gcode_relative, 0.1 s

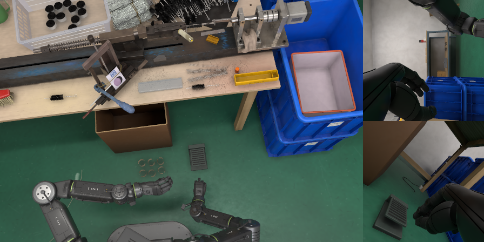R 416 -269 164, 48 -8 -88, 86 -15 48, 0, tips 13 37 104, 21 42 106, 5 43 105, -8 35 51, -18 34 46. L 370 -130 566, 57 -64 -51, 47 77 -44, 26, tips 13 -20 104, 18 -58 105, 3 -59 106, -10 -59 102, -23 -61 92. Base. Camera 124 -231 1983, 34 1 -94, -8 -100 -4

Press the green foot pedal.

T1 G91 G1 X15.1 Y-2.6 Z-9.2
T2 G91 G1 X0.0 Y0.0 Z0.0 A0.0 B0.0 C0.0 S26.1
